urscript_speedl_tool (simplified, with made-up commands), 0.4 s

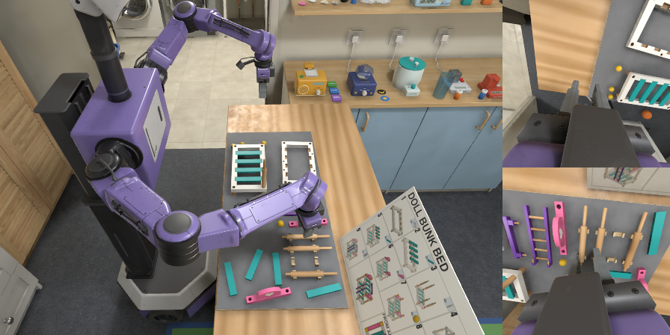R 155 829 533, 8 99 10, 29 7 -96, 28. L 38 736 1122, 0 100 -1, 1 -1 -100, 29. Base. Camera 926, -1 72 69, 100 1 0

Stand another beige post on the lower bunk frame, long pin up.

right: speedl(in_tool([0.011, 0.049, 0.029, -0.09, -0.44, 0.44]), a=5)
right: rq_move(180)
left: speedl(in_tool([0.000, 0.000, 0.000, 0.00, 0.00, 0.00]), a=5)
left: rq_move(177)
set_base([0.000, 0.000, 0.000])
